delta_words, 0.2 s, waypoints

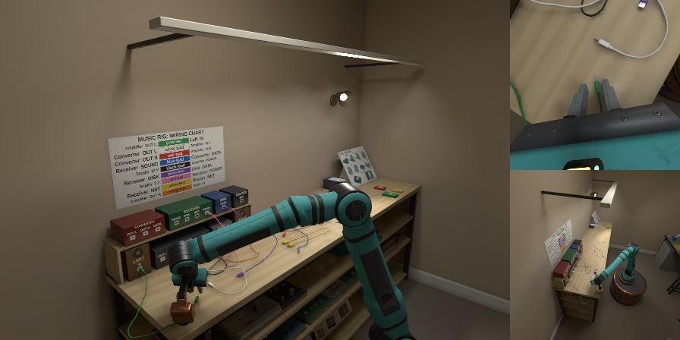R -223 685 1015, 4 85 53, 100 0 -7, 27. Camera 733, 0 24 97, 100 1 0

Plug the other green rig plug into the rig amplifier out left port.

R down 6
